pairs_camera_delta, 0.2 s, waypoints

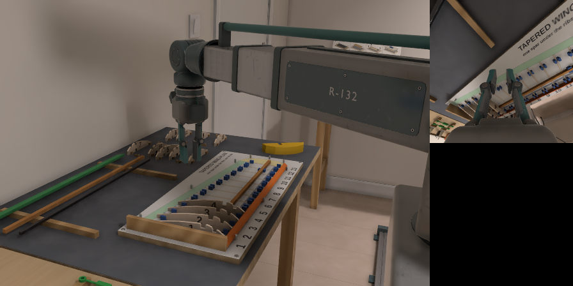R -57 27 1006, -1 95 30, 88 -13 46, 20. Camera 397, 2 -96 -29

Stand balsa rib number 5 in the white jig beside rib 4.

position x=-18 y=-15 z=+48 rotation rx=-0.6 ry=+12.8 rz=+4.3
